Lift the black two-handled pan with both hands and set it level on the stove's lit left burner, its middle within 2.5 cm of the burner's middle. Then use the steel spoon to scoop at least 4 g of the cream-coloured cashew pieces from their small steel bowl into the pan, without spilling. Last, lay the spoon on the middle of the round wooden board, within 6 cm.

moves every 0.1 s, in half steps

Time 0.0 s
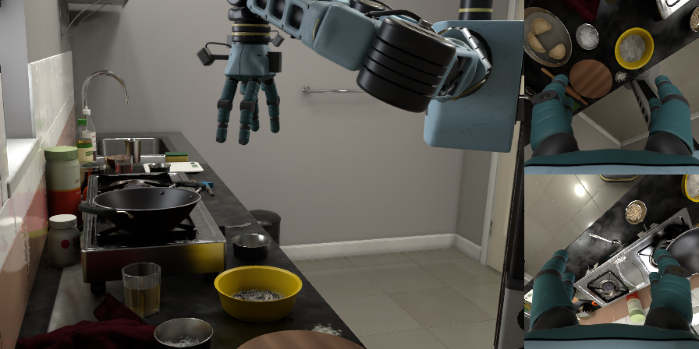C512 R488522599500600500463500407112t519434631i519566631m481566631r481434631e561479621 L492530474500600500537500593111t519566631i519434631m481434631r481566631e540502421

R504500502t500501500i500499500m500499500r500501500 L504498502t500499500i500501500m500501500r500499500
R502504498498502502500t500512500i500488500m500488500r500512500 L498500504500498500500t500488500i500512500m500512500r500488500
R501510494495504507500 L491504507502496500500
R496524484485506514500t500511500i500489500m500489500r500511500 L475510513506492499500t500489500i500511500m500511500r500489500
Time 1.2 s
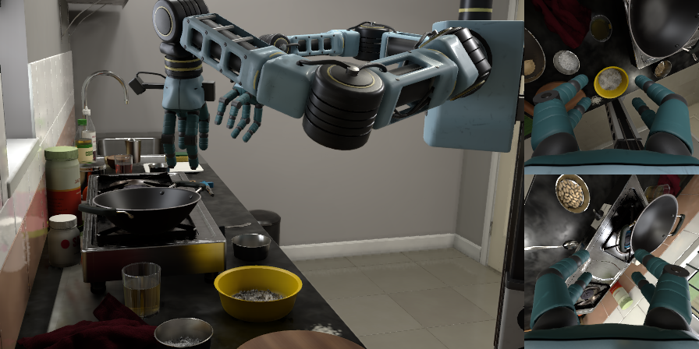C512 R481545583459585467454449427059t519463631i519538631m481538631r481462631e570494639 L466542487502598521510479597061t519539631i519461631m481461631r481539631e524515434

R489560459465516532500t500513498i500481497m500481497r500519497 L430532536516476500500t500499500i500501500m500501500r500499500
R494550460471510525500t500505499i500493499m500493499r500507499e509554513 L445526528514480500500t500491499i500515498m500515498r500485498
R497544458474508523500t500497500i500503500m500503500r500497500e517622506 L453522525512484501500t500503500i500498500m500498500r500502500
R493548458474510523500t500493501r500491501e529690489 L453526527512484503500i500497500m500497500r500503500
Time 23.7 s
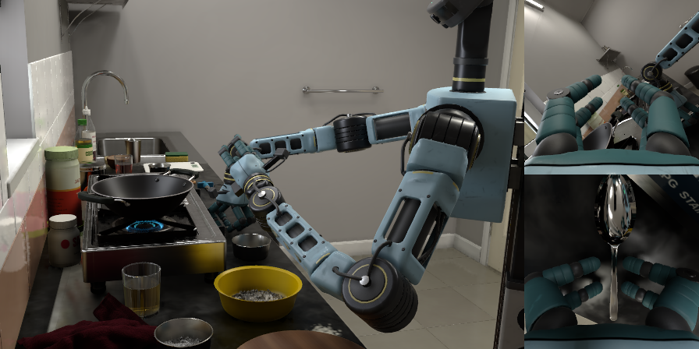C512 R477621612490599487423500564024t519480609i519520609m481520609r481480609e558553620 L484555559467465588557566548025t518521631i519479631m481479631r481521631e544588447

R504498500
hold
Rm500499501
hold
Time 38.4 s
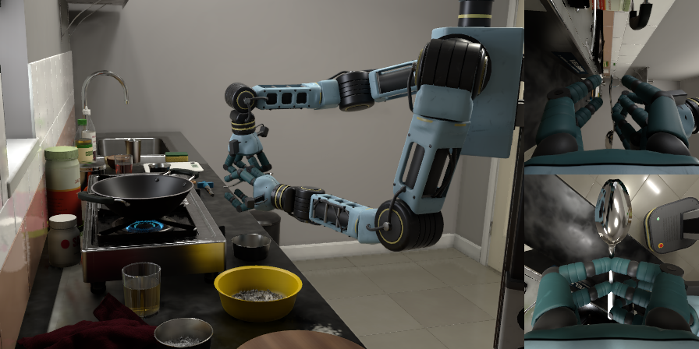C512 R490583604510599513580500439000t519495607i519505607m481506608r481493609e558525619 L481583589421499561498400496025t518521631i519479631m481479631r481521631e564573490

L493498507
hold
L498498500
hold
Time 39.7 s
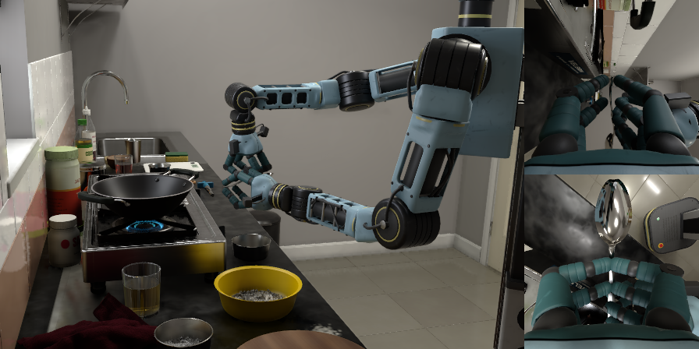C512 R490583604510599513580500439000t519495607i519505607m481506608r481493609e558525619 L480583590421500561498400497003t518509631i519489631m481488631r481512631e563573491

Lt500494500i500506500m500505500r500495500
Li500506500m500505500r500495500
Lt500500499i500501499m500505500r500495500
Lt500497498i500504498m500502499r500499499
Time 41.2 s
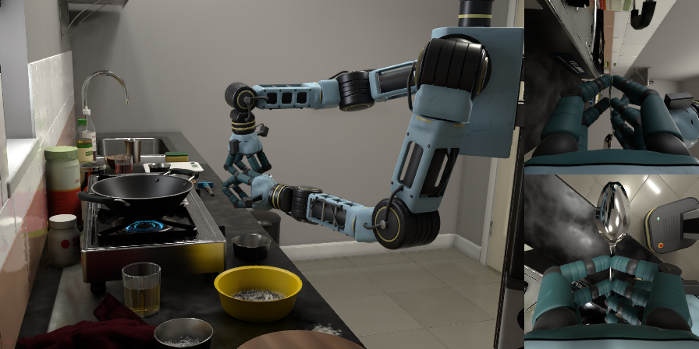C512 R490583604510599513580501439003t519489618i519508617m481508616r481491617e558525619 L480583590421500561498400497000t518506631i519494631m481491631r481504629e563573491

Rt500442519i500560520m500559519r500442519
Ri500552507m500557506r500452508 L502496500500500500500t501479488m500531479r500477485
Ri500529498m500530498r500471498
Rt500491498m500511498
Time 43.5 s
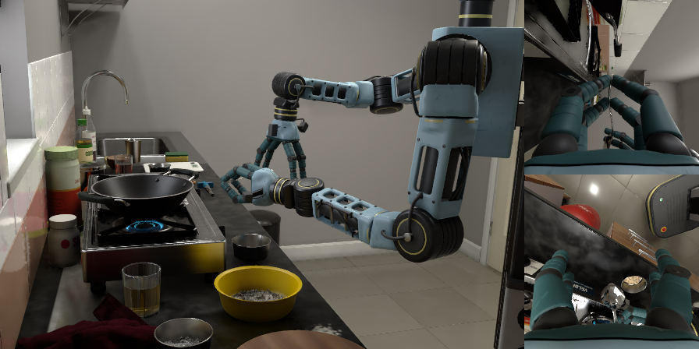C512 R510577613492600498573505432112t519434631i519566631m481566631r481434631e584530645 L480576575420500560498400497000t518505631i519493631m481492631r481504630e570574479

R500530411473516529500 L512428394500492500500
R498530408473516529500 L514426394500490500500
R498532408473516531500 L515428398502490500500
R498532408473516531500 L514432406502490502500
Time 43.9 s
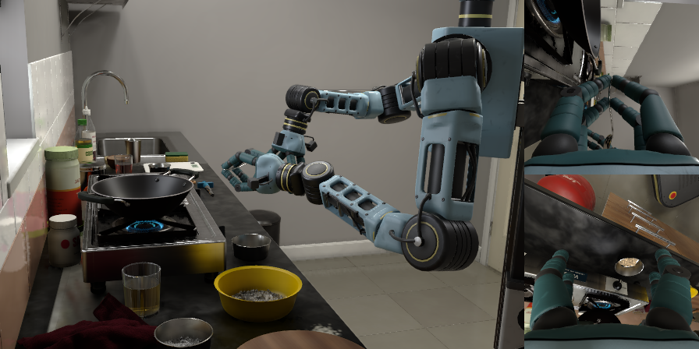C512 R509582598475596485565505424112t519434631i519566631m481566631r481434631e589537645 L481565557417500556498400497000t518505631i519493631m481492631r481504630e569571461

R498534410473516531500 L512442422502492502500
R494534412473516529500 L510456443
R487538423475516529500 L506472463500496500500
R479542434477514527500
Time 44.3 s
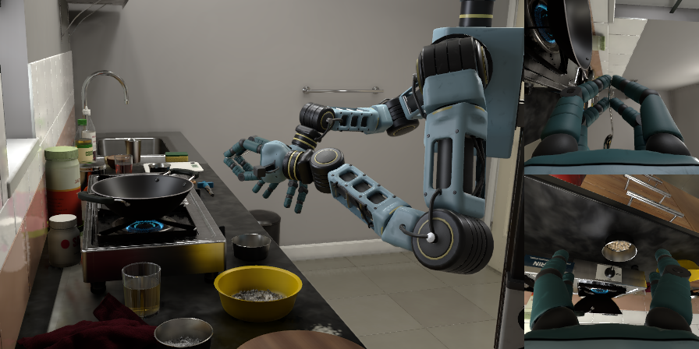C512 R507588581455585474555504417112t519434631i519566631m481566631r481434631e593544642 L483555544415500553498400497000t518505631i519493631m481492631r481504630e570567451

R474546445479512525500 L501494492
R469546455480512522500
R472540465484510520500
R479530474490508515500
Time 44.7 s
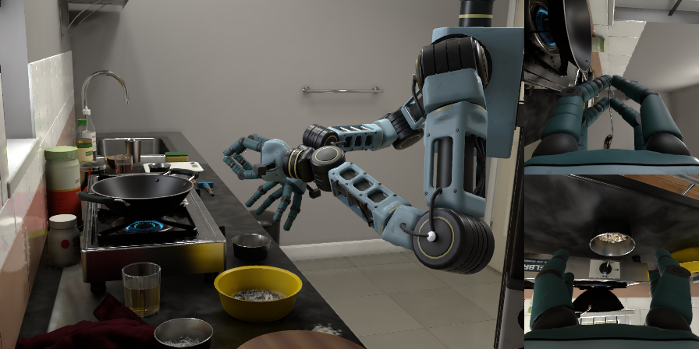C512 R502596573442575468549500413112t519434631i519566631m481566631r481434631e595552636 L483554543415500552498400497000t518505631i519493631m481492631r481504630e570567450

R488520485
R495510492 Lt500480489i500532478r500477486
R500504498498500502500
hold
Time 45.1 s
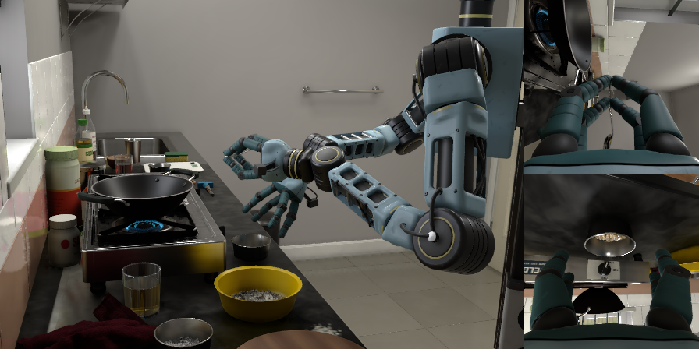C512 R500598571439572467547500412112t519434631i519566631m481566631r481434631e596554634 L483554543415500552498400497000t518505631i519493631m481492631r481504630e570567450

hold
hold
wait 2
R500498498
R500500498
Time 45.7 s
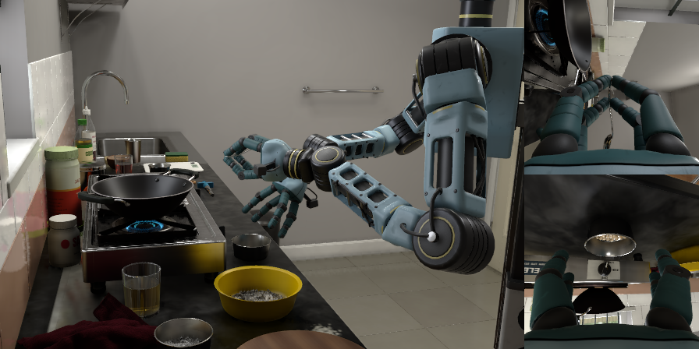C512 R500598571439572467547500412112t519434631i519566631m481566631r481434631e596554634 L483554543415500552498400497000t518505631i519493631m481492631r481504630e570567450

hold
hold
hold
R502498500
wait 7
Lt500481489i500531478
R502500500t500505500i500495500m500495500r500505500 Lt501481489m500531479r500478487
R500506498
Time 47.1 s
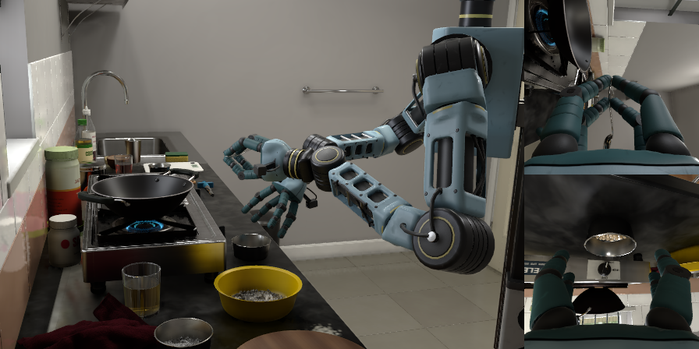C512 R500598571439572467547500412112t519435632i519566631m481565631r481435631e596554634 L483554543415500552498400497000t518505631i519493631m481492631r481505630e570567450

R498512496m500495500
R491526495t500503500i500496500m500497500r500504500e491504491
R487536493t500504501i500492502m500492502r500508502e488506485
R485544494502502500500t500501500i500498500m500499500r500502500e486510479 Lt500480489i500532477
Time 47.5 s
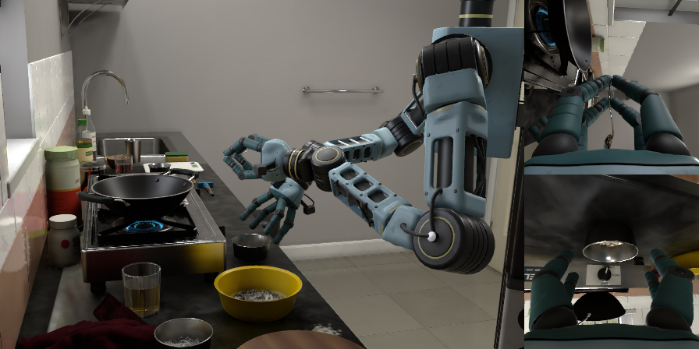C512 R498603570439572467547499412101t519442632i519558632m481558632r481442632e594555632 L483554543415500552498400497000t518505631i519493631m481492631r481505630e570567450

R485546492t500507501i500489502m500488502r500511502e485512477
R485542492t500498499i500502499m500502499r500498499
R483536492t500506500i500491501m500490501r500509501
R485528490t500497499i500505499m500506499r500495499
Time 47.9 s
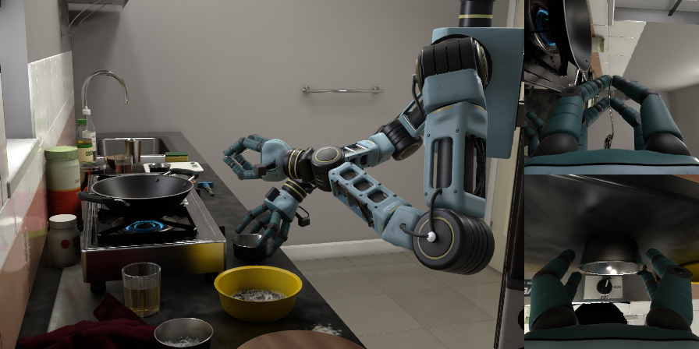C512 R495611569439572468547500412093t519445632i519553633m481553633r481447633e592557628 L483554543415500552498400497000t518505631i519493631m481492631r481505630e570567450

R485522492i500504499m500505499
R489516493
R491510495
Rr500498499
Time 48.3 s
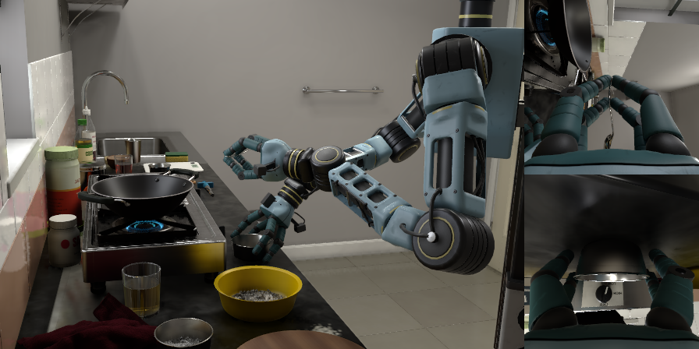C512 R492613567439572468547500412100t519442631i519558632m481558632r481442632e590558625 L483554543415500552498400497000t518505631i519493631m481492631r481505630e570567450

R500502498
hold
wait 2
Rt500505500i500495500m500495500r500506500
Rt500511500i500489500m500489500r500512500
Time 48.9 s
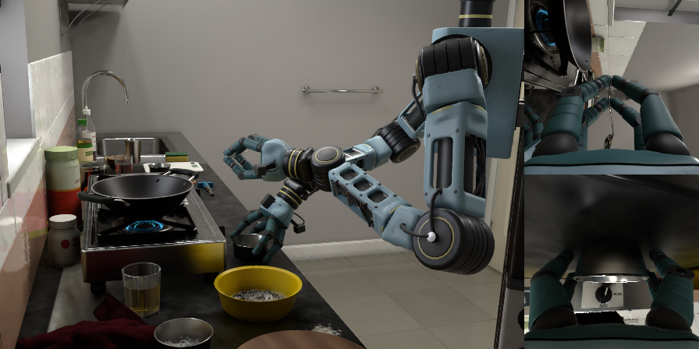C512 R492614567439572468547500411101t519442631i519558631m481559631r481441631e589558625 L483554543415500552498400497000t518505631i519493631m481492631r481505630e570567450

Rt500511500r500512500
Rt500511500i500489500m500490500r500512500
Rt500511500i500489500m500489500r500512500
Rt500510500i500489500m500501500r500499500
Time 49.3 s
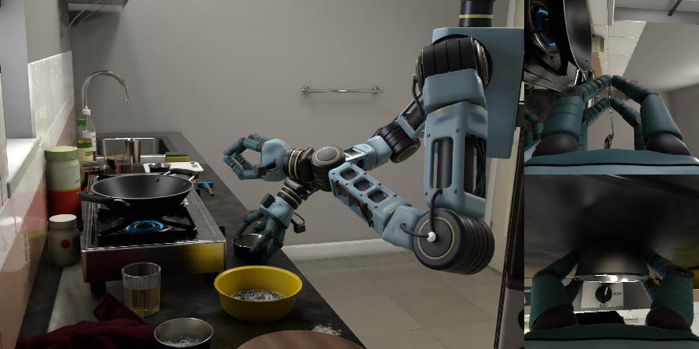C512 R492614567439572468547500411076t518455631i519547631m481549631r481453631e589558625 L483554543415500552498400497000t518505631i519493631m481492631r481505630e570567450

Rt500500499i500499500m500499500r500502500
Rt500506500i500491500m500489500r500511500
Rt500511499i500482499m500480499r500520499
Rt500515499i500477499m500475499r500524498
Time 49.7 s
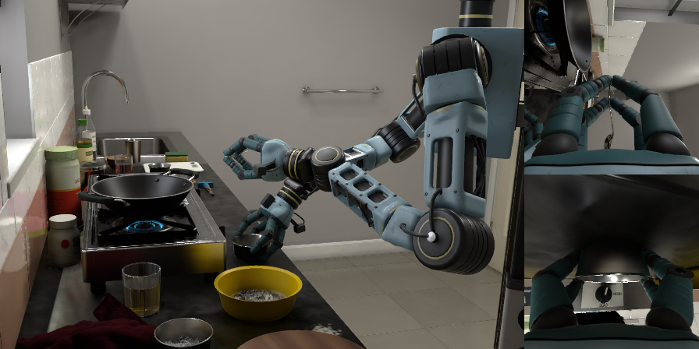C512 R492614567439572468547500411073t518456631i519546631m481548631r481455631e589558625 L483554543415500552498400497000t518505631i519493631m481492631r481505630e570567450

Rt500515499m500475499r500524498
Rt500516499i500477498r500524498
Rm500475498r500524498
hold
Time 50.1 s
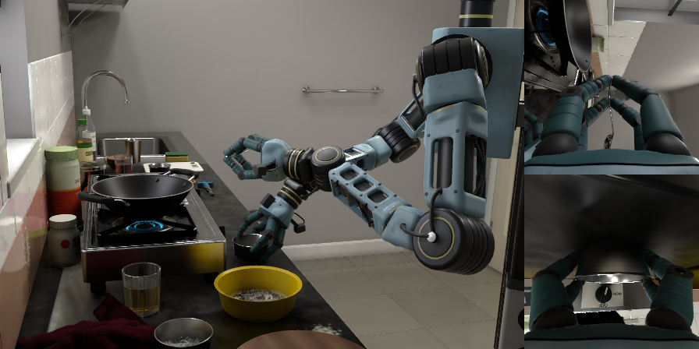C512 R492614567439572468547500411072t519457631i519545631m481548631r481455631e589558625 L483554543415500552498400497000t518505631i519493631m481492631r481505630e570567450

hold
hold
hold
hold
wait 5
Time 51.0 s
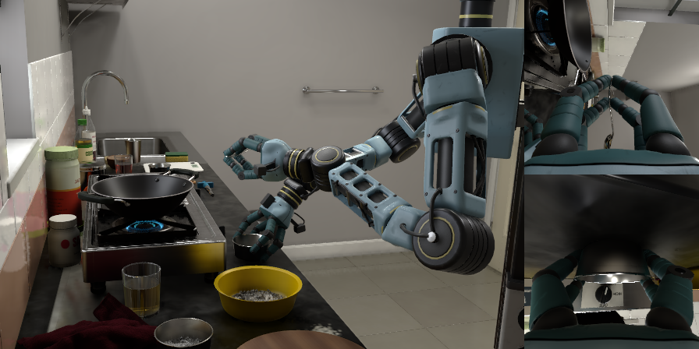C512 R492614567439572468546500411072t519457631i519545631m481547631r481455631e589558625 L483554543415500552498400497000t518505631i519493631m481492631r481505630e570567450

R502496502
R502494502
R502488500
R502482500
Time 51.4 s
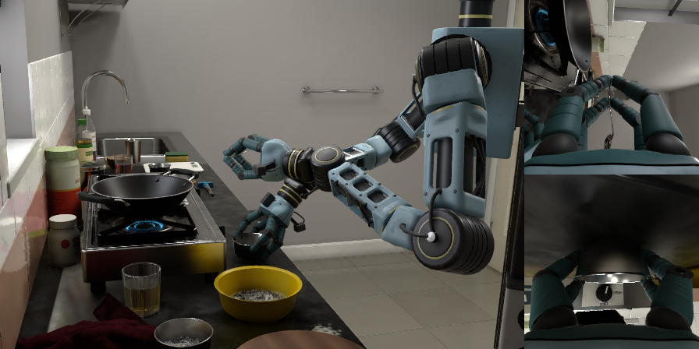C512 R492613567439572468547500411072t519457631i519545631m481547631r481455631e590558625 L483554543415500552498400497000t518505631i519493631m481492631r481505630e570567450

R502476500
R502472500
R502468498
R502468500
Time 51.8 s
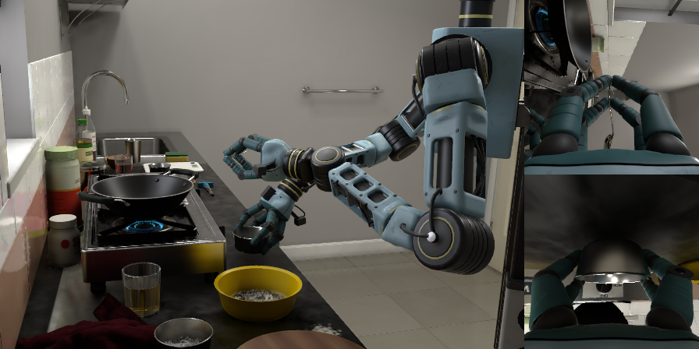C512 R493608567439572468546500411072t519457631i519545631m481547631r481455631e590557626 L483554543415500552498400497000t518505631i519493631m481492631r481505630e570567450

R502472500
R502480500
hold
R502494500
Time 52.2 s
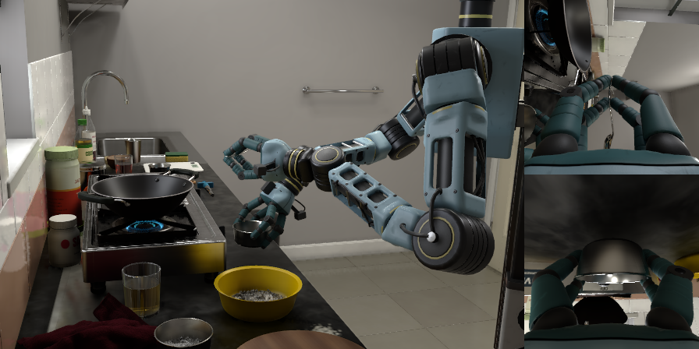C512 R492605567439572468546500411072t519457631i519545631m481547631r481455631e590556627 L483554543415500552498400497000t518505631i519493631m481492631r481505630e570567450

R502496500
hold
hold
hold
R502488502496498504500 L502492498496500504500
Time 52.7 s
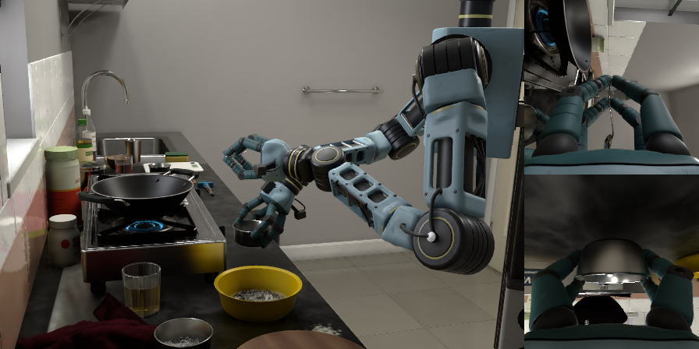C512 R492605567439572468547500411072t519457631i519545631m481547631r481455631e589556627 L483554543415500552498400497000t518505631i519493631m481492631r481505630e570567450

R504476504493498507500 L500480496489500509500t501481490i499533476m499531478r499478487
R507452507485498512500e517486526 L498462496476500517500
R507430509477498515500e524482536 L496446496462500522500
R509412513470498519500e531476545 L498434500451500530500
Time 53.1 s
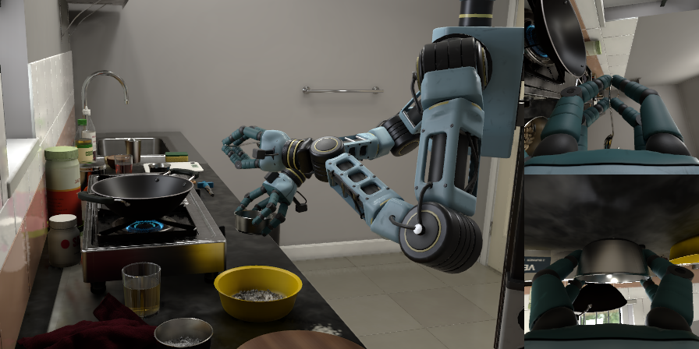C512 R493596568435565461548495412072t519457631i519545631m481547631r481455631e592555631 L482548542415500552508401512000t519506631i519494631m481492630r481505630e564565447

R510406515466496524500 L500426504445500532500
R512414515463496526500 L505422511444500536500
R512428515461496526500 L510424519444500536500
R511448513459494529500 L515430528442500537500
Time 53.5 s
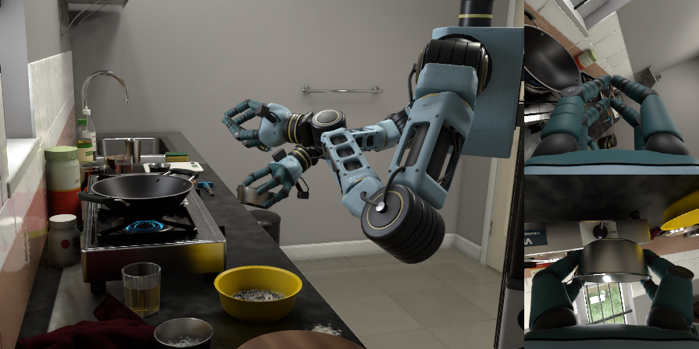C512 R494583570428548449551485415072t519457631i519545631m481547631r481455631e599551638 L483537544415500553525412540000t519506631i519494631m481492630r481505630e549559445

R513464511457494529500e500438550 L518436536444500536500
R509478513459496529500 L523446542447500534500
R506486521464500524500 L527454545453500529500
R505490528468502522500 L532460551455500529500
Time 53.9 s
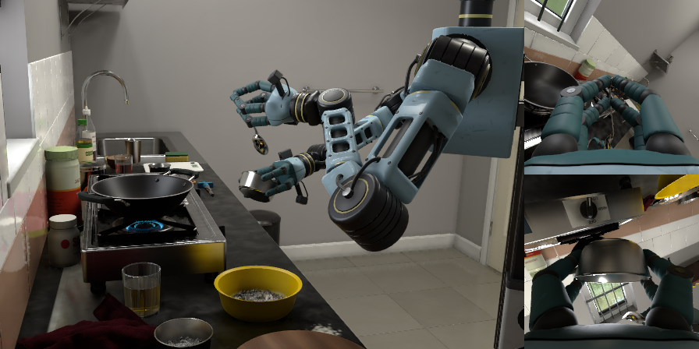C512 R495578572424519439556473422072t519457631i519545631m481547631r481455631e596539647 L486526552415500552541438567000t519506631i519494631m481492630r481505630e538557452

R508488521464498524500 L539464566451500532500
R512484515461494526500 L549466579445500534500
R511486511461494528500 L557472592443500534500
R509488509466496524500 L559480598442502537500e457486617
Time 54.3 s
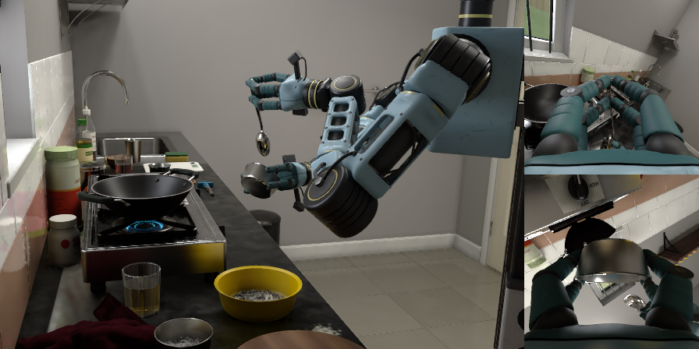C512 R497575575424494435562466430072t519457631i519545631m481547631r481455631e591535647 L494521566414500552550471582000t519506631i519494631m481493630r481505630e530557468

R507492505474496519500 L561490600442502537500e464478615
R506492501483498512500 L561500600440502537500e472474612
R504496500491498507500 L561510598440500537500e484474608
R504498498 L561520598442500537500e493474603
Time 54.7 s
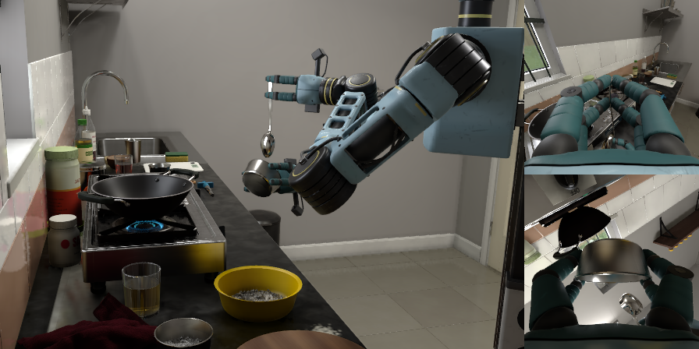C512 R497574576426482436566463434072t519457631i519545631m481547631r481455631e590538645 L503521581415500552552508585000t519506631i519494631m481493630r481505630e525554488

L561530596442502537500e500474595
L557540592443502534500e507476586
L549546579447502532500e512480571
L537550560455502527500e512486551
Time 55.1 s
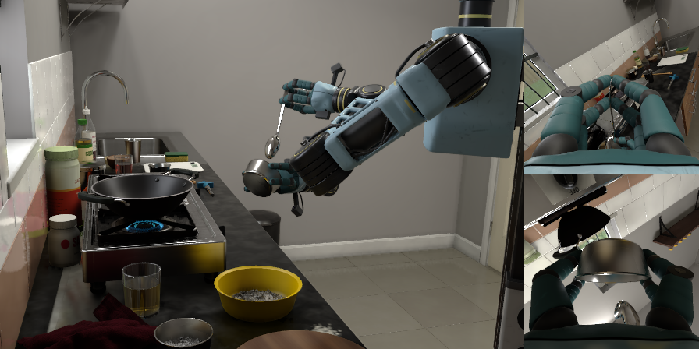C512 R497574576426481436566463434072t519457631i519545631m481547631r481455631e590538644 L513528599415499552545549575000t519506631i519494631m481493630r481506630e526550504

L522550532466502520500e507494523
L507544509479502512500e502500502
L497532494
L495520489
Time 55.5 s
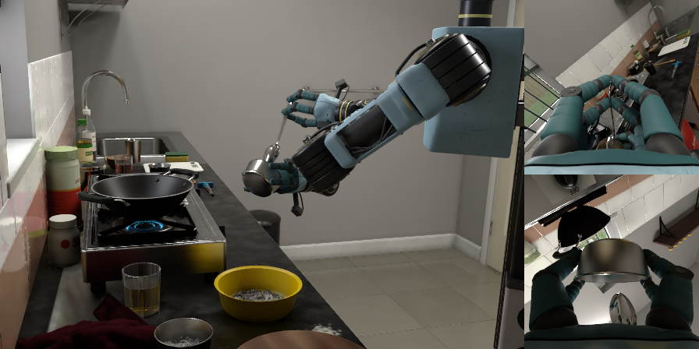C512 R497574576426482436566463434072t519457631i519545631m481547631r481455631e590538644 L515535602415499553541561568000t519506631i519494631m481493630r481506630e527549506

L497510490498500500500
hold
hold
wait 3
R499498494 L502498496
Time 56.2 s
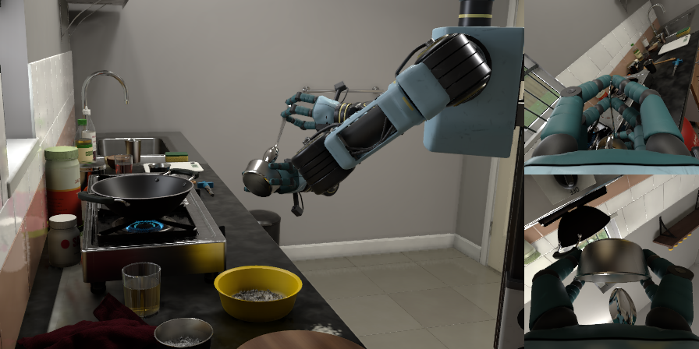C512 R497574576426482436566463434072t519457631i519545631m481547631r481455631e590538644 L514536601415499553541562567000t519506631i519494631m481493630r481506630e527549505

L501498494
hold
hold
hold
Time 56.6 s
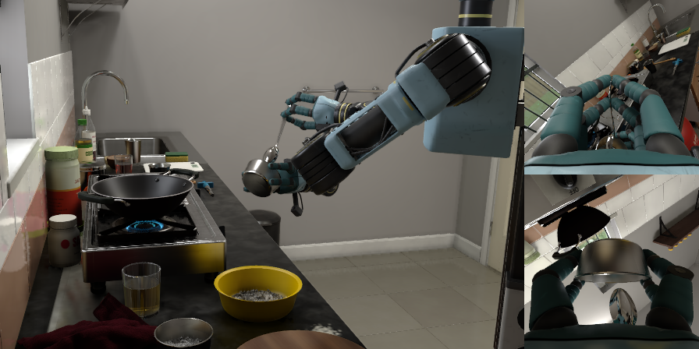C512 R497574576426482436566463434072t519457631i519545631m481547631r481455631e590538644 L514536601415499553541562567000t519506631i519494631m481493630r481506630e526550505

R502498498500502500500 L502504496498502502500
R502498498498502500500 L499510492496504504500m500530479
R502498498494502503500 L497520488493504507500
R502498498492500505500 L492528483489502509500
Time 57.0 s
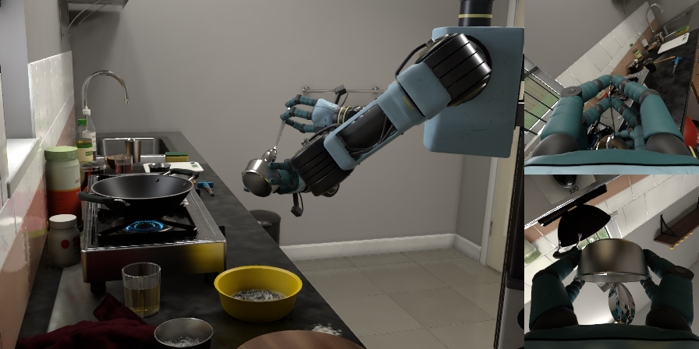C512 R497574576425481436566463434072t519457631i519545631m481547631r481455631e590538644 L514538600416499554541564565000t519506631i519494631m481493630r481506630e526550503

R502498498491500505500 L490534481487500509500
R502498498491500505500 L487534477487500508500
R502500498491500505500 L487528475
R502500496492500505500 L487518471500500500500e489500471
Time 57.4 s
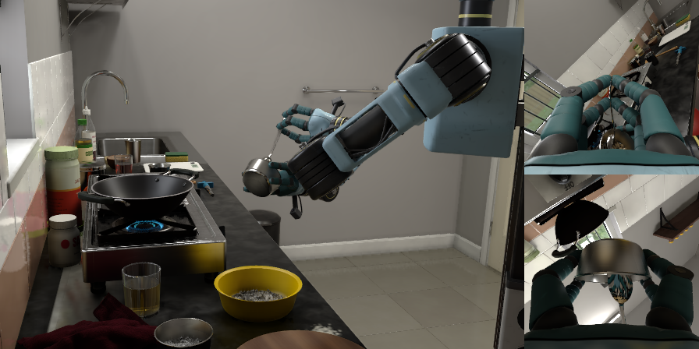C512 R497574576426475438567461436072t519457631i519545631m481547631r481455631e589540642 L512544597416499554538570560000t519506631i519494631m481493630r481506630e525550498

L484506468515500490500e490502467
L480494462528500483500e494504460
L477490458538498476500e499510456
R502496500504500498500 L477490456542498475500m500528481r500475485e501512454
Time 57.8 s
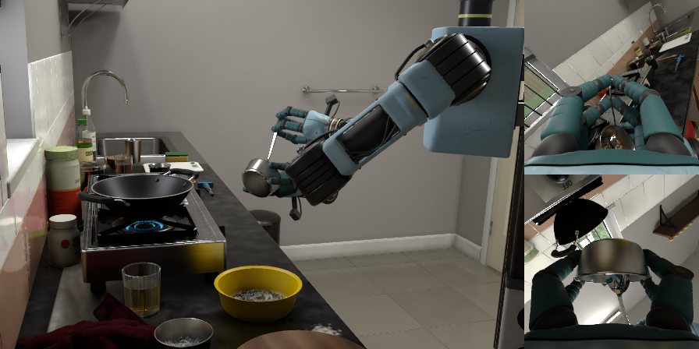C512 R497574576426473438567461437072t519457631i519545631m481547631r481455631e589541642 L509544591416499554543559568000t519505631i519493631m481494630r481507631e523551492

R502496500511500495500 L477494458542498475500e503512453
R502496500517500490500 L477500460542500475500e505512453
R502496498523500487500 L480504462540500475500e507512455
R502494498528500483500 L482506464542500475500e509512457
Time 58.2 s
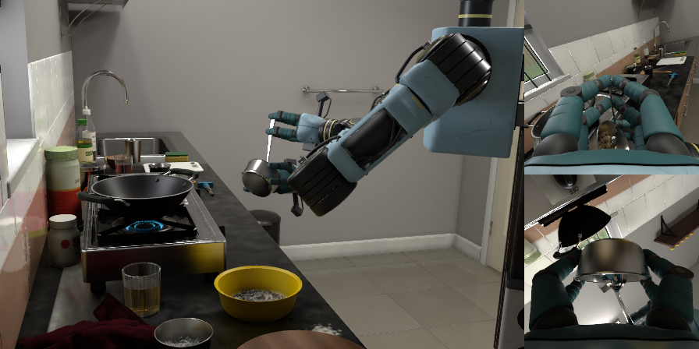C512 R497574576425481436565463434072t519457631i519545631m481547631r481455631e590538644 L505544585416498554550533580000t519505631i519493631m481494630r481507631e524553484

R502494496536500478500 L480502462543498473500
R500492496545500473500 L477498456547498473500
R500490496553500468500 L472498451549500470500
R499488492556500464500 L470498447551500468500
